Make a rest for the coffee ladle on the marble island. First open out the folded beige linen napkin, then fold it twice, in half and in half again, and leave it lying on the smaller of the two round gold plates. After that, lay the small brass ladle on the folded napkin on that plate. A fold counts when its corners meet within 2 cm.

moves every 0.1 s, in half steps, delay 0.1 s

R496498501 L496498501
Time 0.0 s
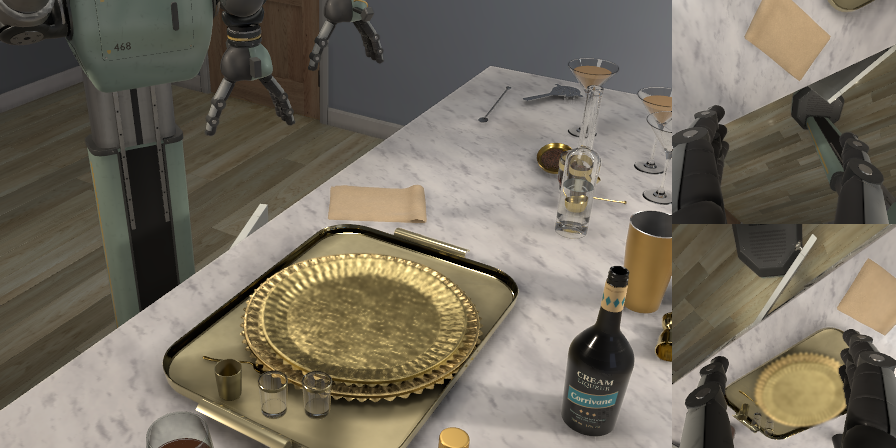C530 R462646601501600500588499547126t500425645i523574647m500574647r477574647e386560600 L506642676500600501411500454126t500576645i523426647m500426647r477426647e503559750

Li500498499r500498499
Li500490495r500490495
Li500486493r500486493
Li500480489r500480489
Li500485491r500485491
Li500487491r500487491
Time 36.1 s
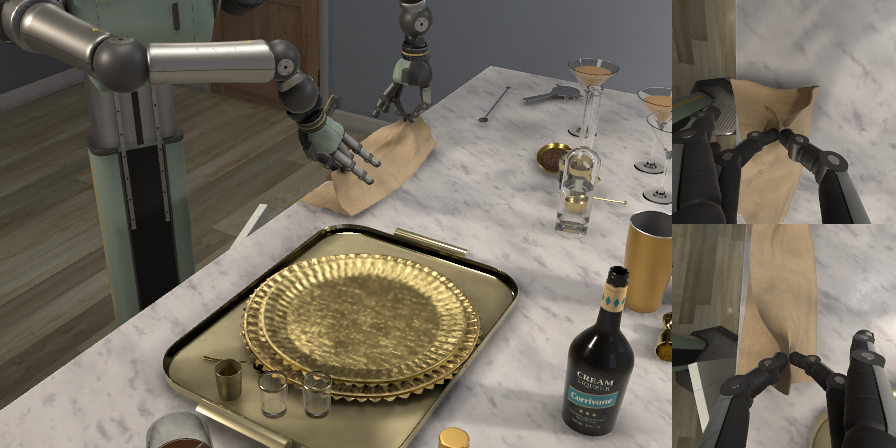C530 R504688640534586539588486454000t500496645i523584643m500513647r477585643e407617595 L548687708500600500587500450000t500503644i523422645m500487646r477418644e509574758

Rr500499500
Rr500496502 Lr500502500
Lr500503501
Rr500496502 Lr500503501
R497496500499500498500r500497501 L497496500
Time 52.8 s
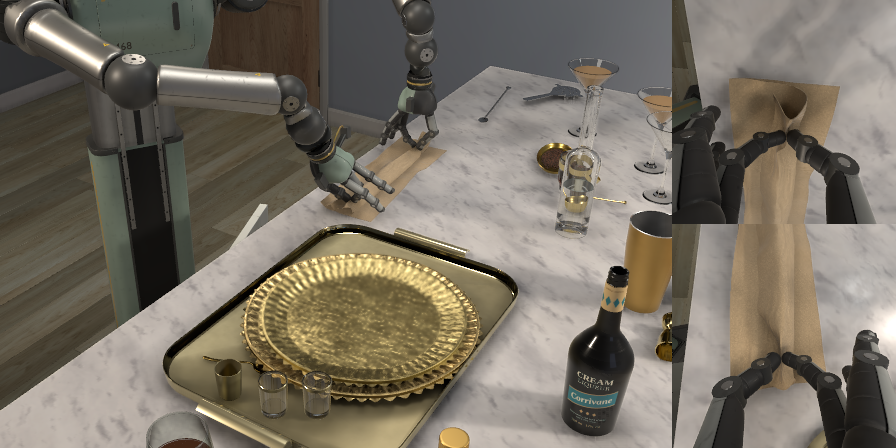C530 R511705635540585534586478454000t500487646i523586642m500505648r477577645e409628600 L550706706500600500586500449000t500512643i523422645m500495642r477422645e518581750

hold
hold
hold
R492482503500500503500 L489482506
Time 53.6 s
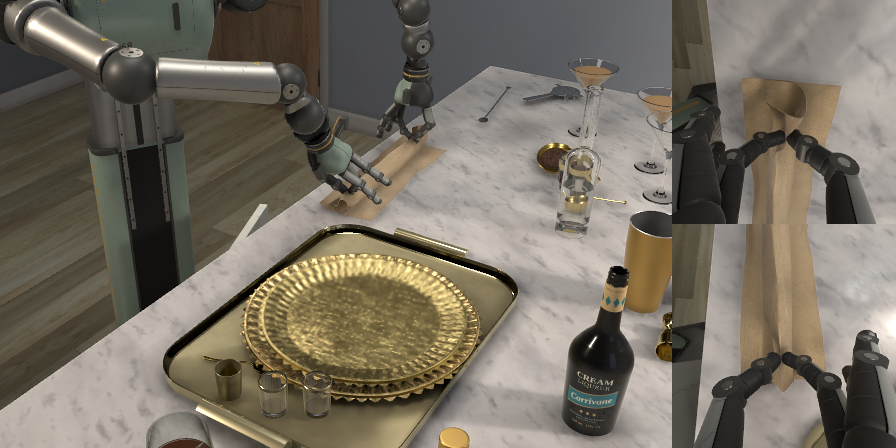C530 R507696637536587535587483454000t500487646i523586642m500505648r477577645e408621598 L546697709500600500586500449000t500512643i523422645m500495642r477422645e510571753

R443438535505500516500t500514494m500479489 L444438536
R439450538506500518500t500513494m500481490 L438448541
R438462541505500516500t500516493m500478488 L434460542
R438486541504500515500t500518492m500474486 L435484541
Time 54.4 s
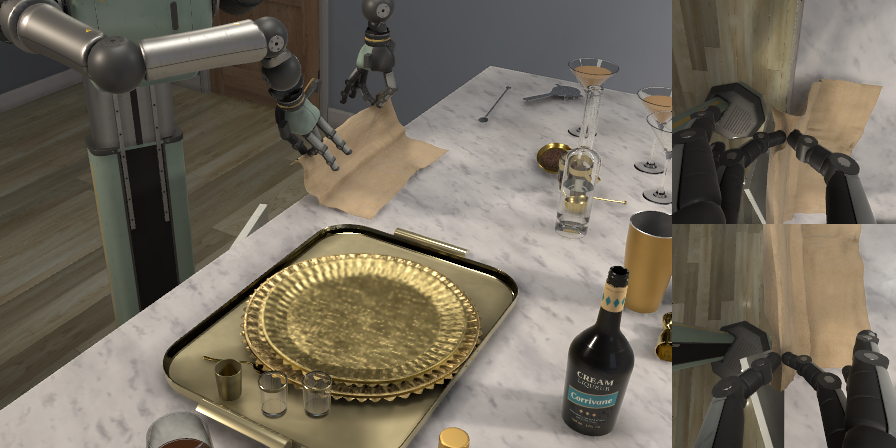C530 R489685649521590539588500453000t500487646i523586642m500505648r477577645e407618595 L527686721500600500586500449000t500512643i523422645m500495642r477422645e495560760

R557538463496500485500 L560538460
R553542464494500482500t500514494m500479489e510512513 L554540462
R547544466494500482500t500517493m500476487 L548542464
R539542472494500482500t500519491m500473484 L543542471
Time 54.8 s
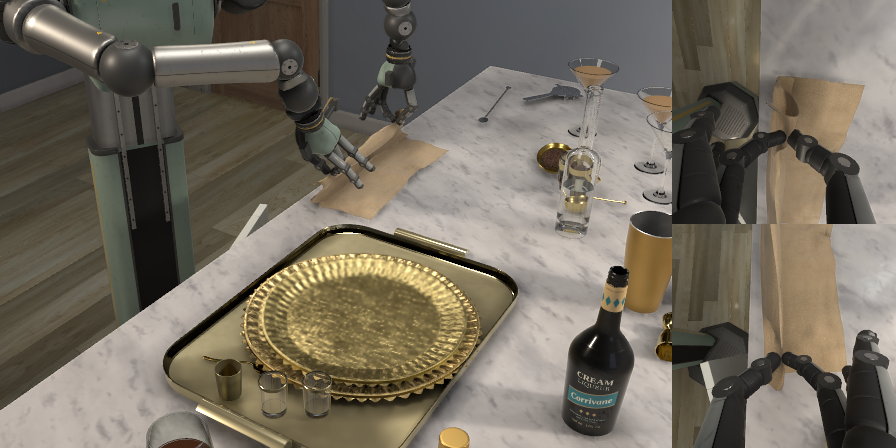C530 R503694640530588536588490454000t500487646i523586642m500505648r477577645e409621599 L540695712499600500586501449000t500512643i523422645m500495642r477422645e509571755

R534544478495500484500t500521490m500470482 L536544474
R525540483497500487500t500519491m500472484 L528540481
R519530488498500491500t500516493m500476487 L520530487
R508516494498500494500t500513494m500481490 L509514493
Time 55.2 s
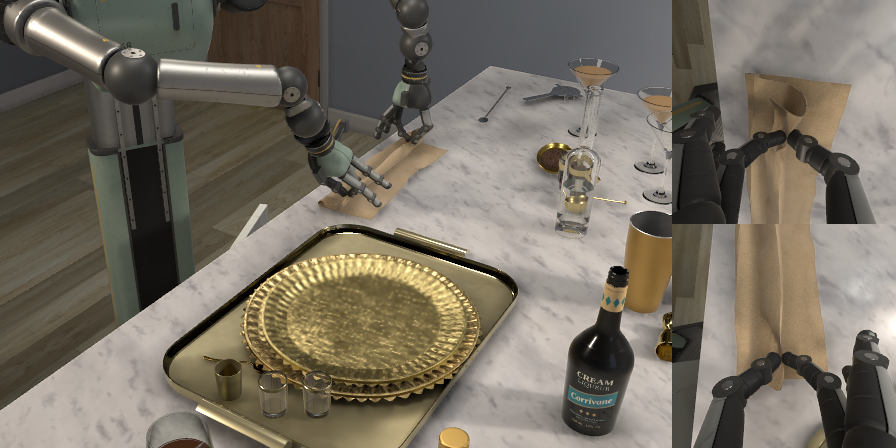C530 R510703636538586534587479455000t500487646i523586642m500505648r477577645e410627601 L548704707499600500586501449000t500512643i523422645m500495642r477422645e517581751

hold
L494496502500500497500
R496496501
hold
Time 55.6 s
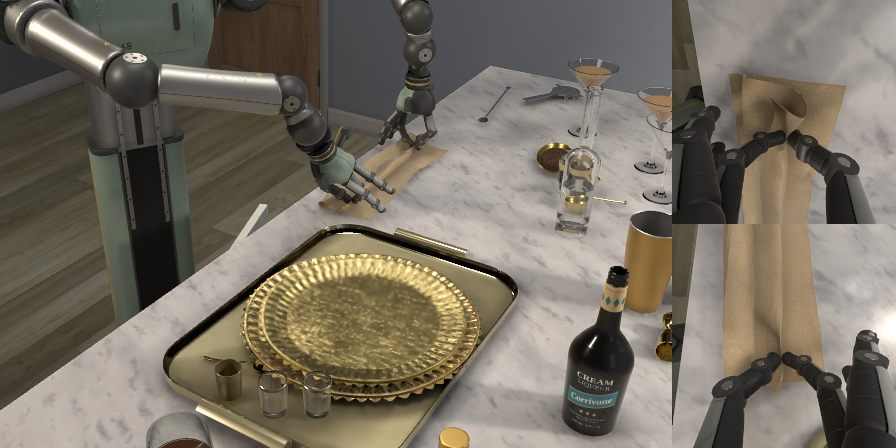C530 R511705635540585533586477455000t500487646i523586642m500505648r477577645e409628600 L549705707500600500586500449000t500512643i523422645m500495642r477422645e517581751

hold
R497494502i500503498r500501500 L500500500
R497492502t500509496i500504497m500488493r500507497 Lt500487494i500494497m500515493r500494497
R497496500t500502498i500511492m500500497r500514492 L497500500t500497499i500484491m500501500r500483491
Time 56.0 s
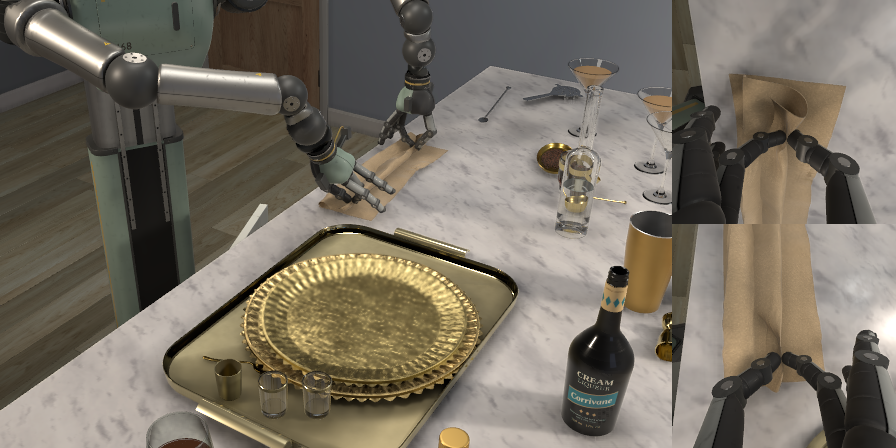C530 R511704635540585533586477455000t500487646i523587642m500505648r477578645e409627600 L549706707500600500586500449000t500512643i523422645m500495642r477422645e517581751

R499500498t500497499m500509499r500518489 L497502500t500504502i500483490m500491504r500480488
R503502498499500496500t500495499i500516488m500510499 L505504496t500505502i500487491m500489505r500484489
R511504494497500492500t500495500i500511491r500512491 L512504493t500506502i500489491m500489504r500489492
R521502488494500489500r500508494 L523502487t500503501i500492494m500496501
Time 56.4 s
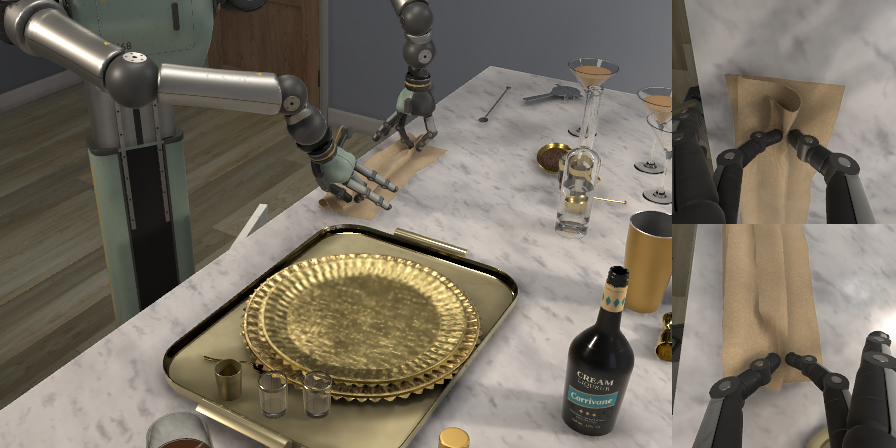C530 R512705634542585533586475455010t500485645i523598633m500513646r477596635e409628600 L550707706500600500586500449010t500515645i523405635m500487646r477402633e518583750

R529500485490500485500m500501500 L531500481t500501500i500495497
R534498481490502480500 L537500476i500497498
R537496479490502480500r500501499 L540498476
R537494479491500482500 L538496477500500500500
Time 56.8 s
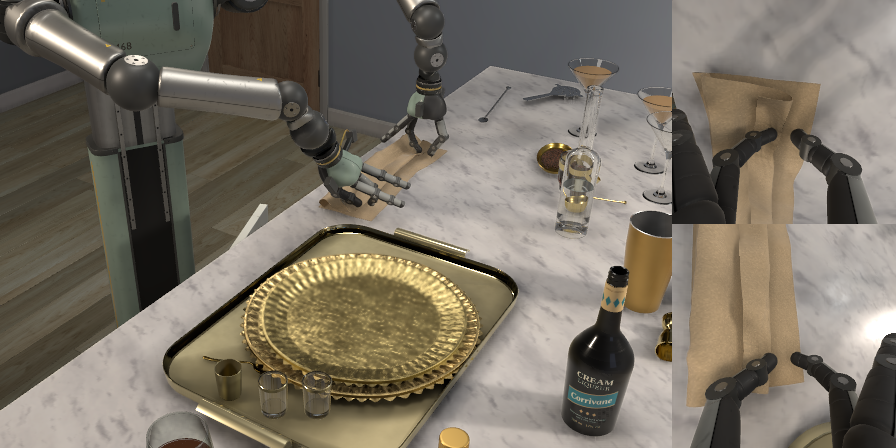C530 R520705630551581527582463457014t500483645i523603629m500515646r477601631e410630601 L558707701500600500586500449014t500517645i523398629m500485647r477399630e522590748

R532492482491500482500 L532492480
R523484487493500485500 L523484484
R514472492495500491500e504486502 L514472492
R502458499e506474498 L502460499
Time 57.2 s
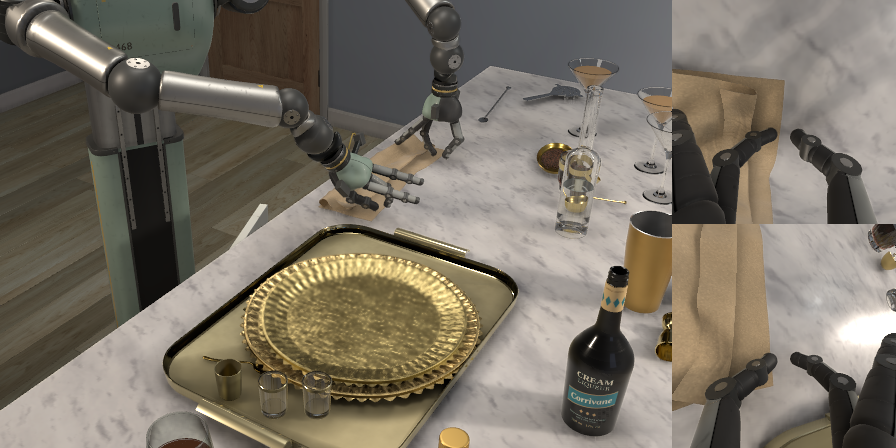C530 R527702626560576523577451459014t500483645i523603629m500515646r477601631e410629601 L565705697500600500586500449014t500517645i523397629m500485647r477399630e524594747

R492454503500500500500 L494454502e494484505
R491470502 L492468503e495492507
R496488501
L498498501
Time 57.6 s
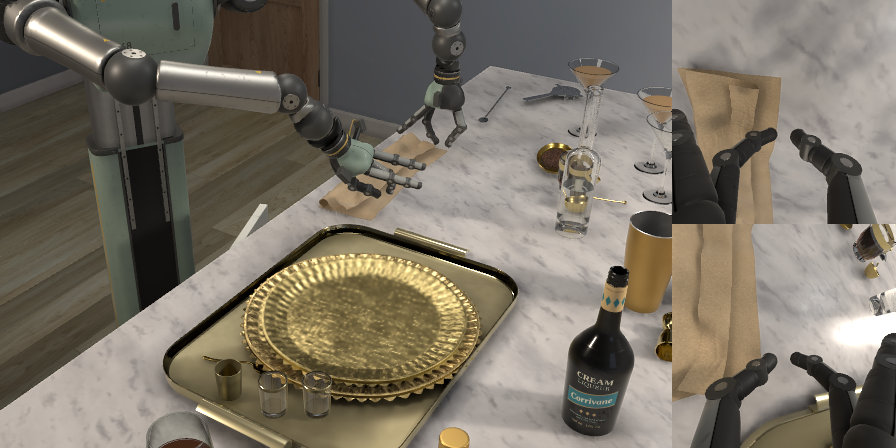C530 R526695627561576522577451460014t500483645i523603629m500515646r477601631e409625600 L565698697500600500586500449014t500517645i523397629m500485647r477399630e522591748

hold
L494498502
L482500509500498500500
L465502520500494500500
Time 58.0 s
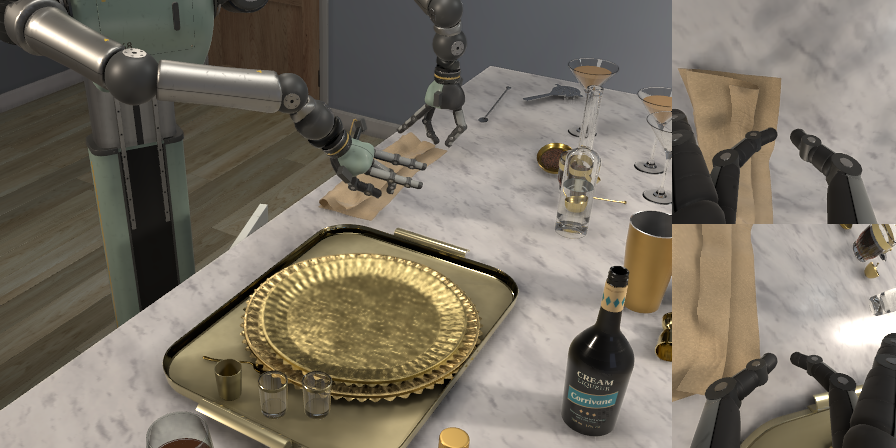C530 R527696627560576523577451459014t500483645i523603629m500515646r477601631e409625600 L564699698500600500586500449014t500517645i523397629m500485647r477399630e522590748

L446504532499488498500
L433508540499486498500
L432508543500486500500
L440510537500488500500
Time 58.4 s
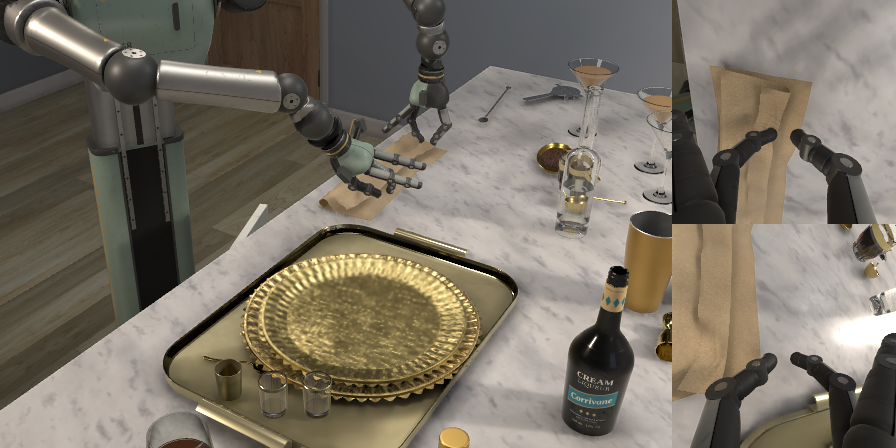C530 R527695627561576523577451459014t500483645i523603629m500515646r477601631e409625600 L553700705501600500590499456014t500517645i523397629m500485647r477399630e516581753

L460516524500492500500
L477522513
L489524506
L494522502
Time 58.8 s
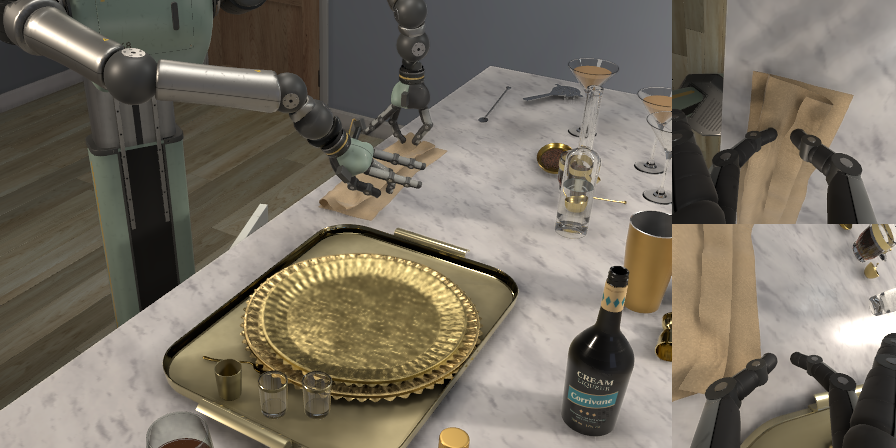C530 R527695627561576523577451459014t500483645i523603629m500515646r477601631e409625600 L546705709500600500592500461014t500517645i523397629m500485647r477399630e515581754

L497512500
hold
hold
hold
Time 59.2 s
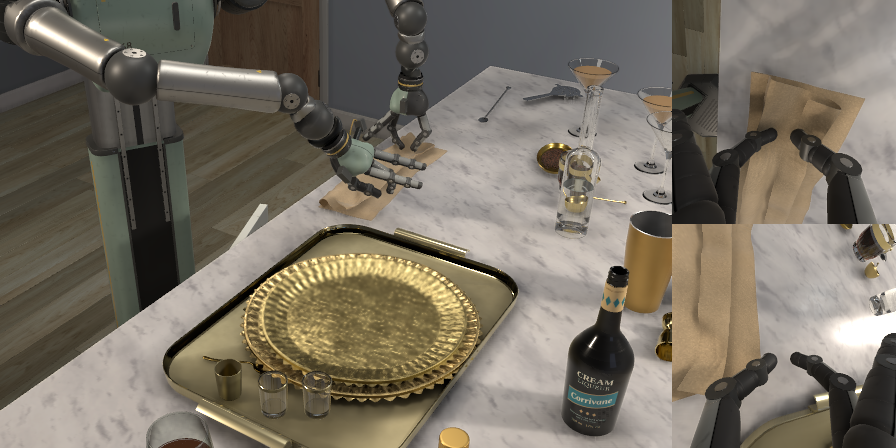C530 R527696627561576523577451459014t500483645i523603629m500515646r477601631e409625600 L545707709500600500592500461014t500517645i523397629m500485647r477399630e516582754

hold
L498498501498498501500
L497500502
L497500502
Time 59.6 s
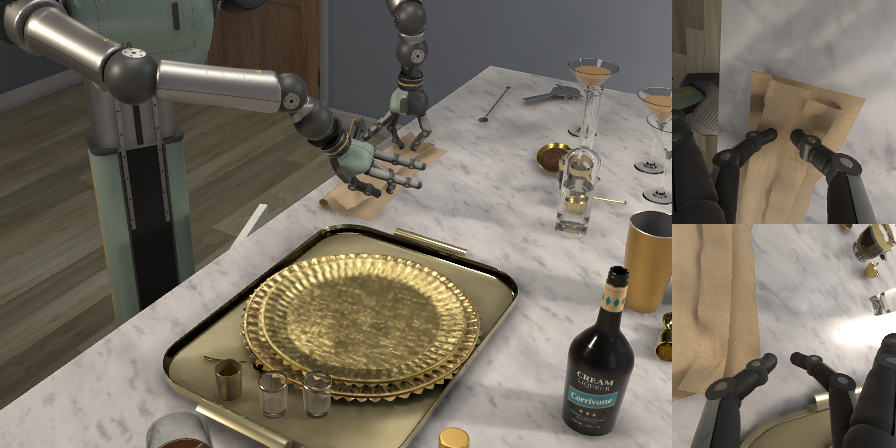C530 R527696627561576523577451459014t500483645i523603629m500515646r477601631e409625600 L545707709500600499592500462014t500517645i523397629m500485647r477399630e516582754

L496502501
hold
L498502501
L498500501
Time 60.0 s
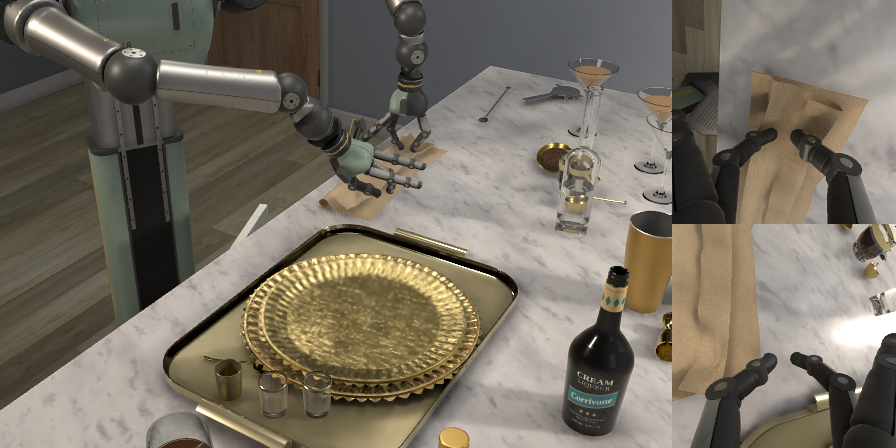C530 R527695627561576523577451459014t500483645i523603629m500515646r477601631e409625600 L545708709500600499592500462014t500516645i523397629m500485647r477399630e516582754

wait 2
Lt500503500m500498500
L500500500502500499500t500507500m500494500
L504500499t500512500m500490500
L506500498t500516500m500485500
L503500498t500519500m500482500
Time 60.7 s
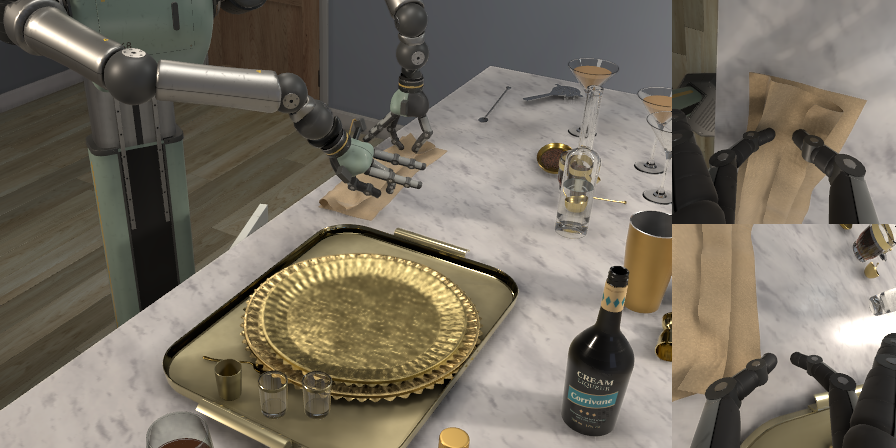C530 R527695627561576523577451459014t500483645i523603629m500515646r477601631e409625600 L546708709500600500592500462026t500523644i523397629m500479646r477399630e516583753

L503500498t500521499m500480499
L503502498t500522499m500479499
L503502498t500522498m500479498
L503500498t500521498m500484499
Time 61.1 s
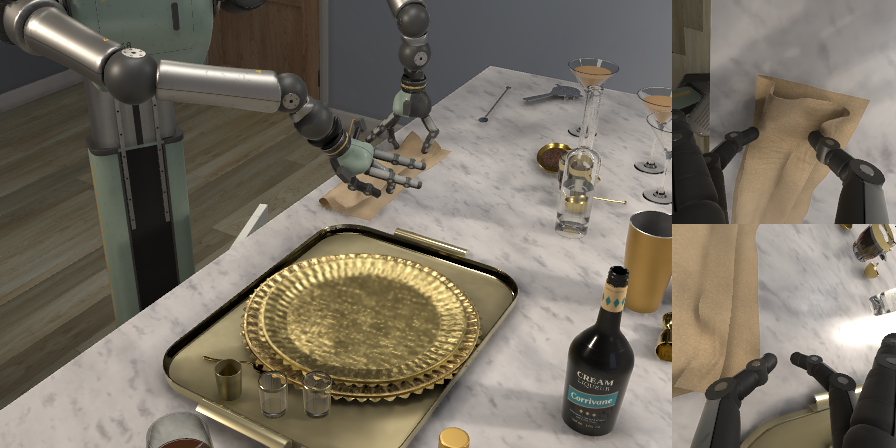C530 R527695627561576523577451459014t500483645i523603629m500515646r477601631e409625600 L548708708500600500592500462069t500543644i523397629m500457646r477399630e517584753

L503498498t500519498m500495501
L503500500t500509500m500498502
L503500500t500500502m500499502
L503502500t500495502
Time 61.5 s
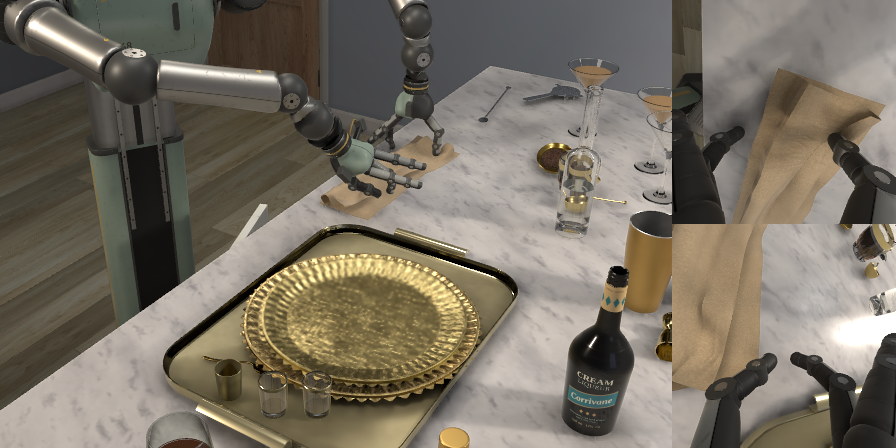C530 R527695627561576523577451459014t500483645i523603629m500515646r477601631e409625600 L549709708500600500592500462097t500561643i523397629m500446646r477399630e518585753

L504502499t500495502
L504502499t500496501
L504502499t500497501m500503500
L504502499t500497501
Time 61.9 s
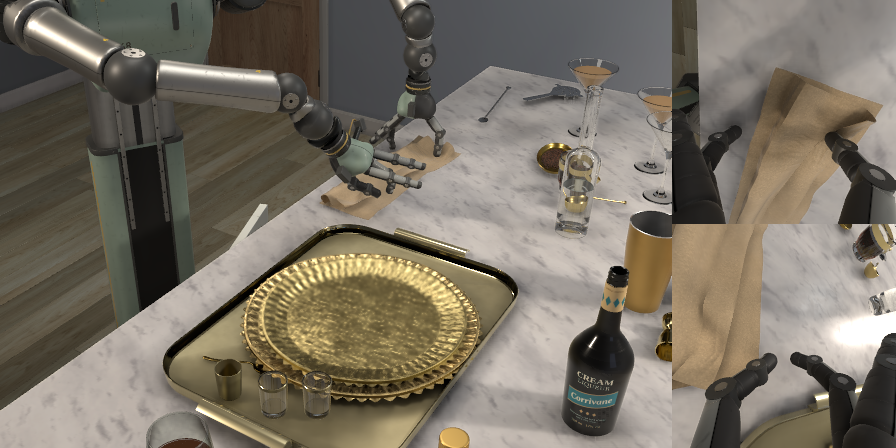C530 R527695627561576523577451459014t500483645i523603629m500515646r477601631e409625600 L550709707500600500592500462096t500556644i523397629m500443646r477399630e518586752

L504502499m500505501
L503502498m500504501
L503502498m500504501
L506502498
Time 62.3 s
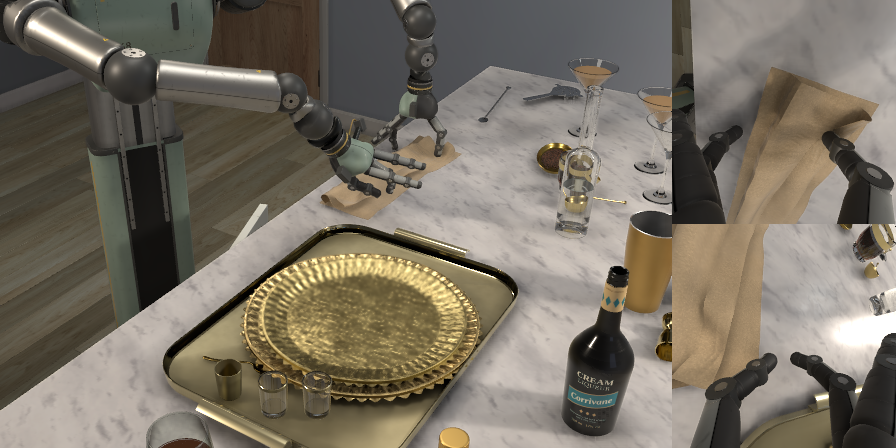C530 R527695627561576523577451459014t500483645i523603629m500515646r477601631e410625600 L551708707500600500592500462092t500554645i523397629m500444647r477399630e518586752

L506502498t500501500m500505500
L503500498
L503500498t500502500m500505500
L503502498
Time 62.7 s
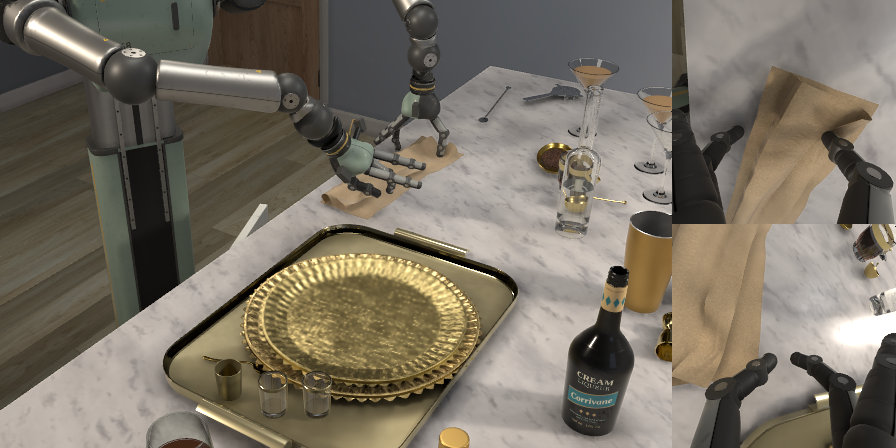C530 R527696627561576523577451459014t500483645i523603629m500515646r477601631e409625600 L553708706500600500592500462088t500554645i523397629m500448646r477399630e519587752

L503500498t500502500
L504500499t500502500m500502501
L504502499t500502500m500500501
Lm500499500
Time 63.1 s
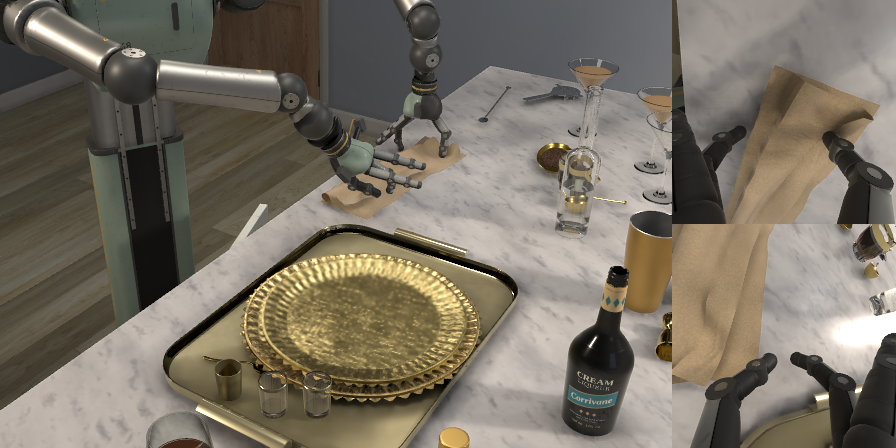C530 R527695627561576523577451459014t500483645i523603629m500515646r477601631e409625600 L554708706500600500592500462090t500555645i523397629m500448647r477399630e519588752

hold
hold
R492498503502504503500t500496500m500505500 L497494500t500496500m500504500
R488498507506508508500t500495500 L497488500t500492500m500507500
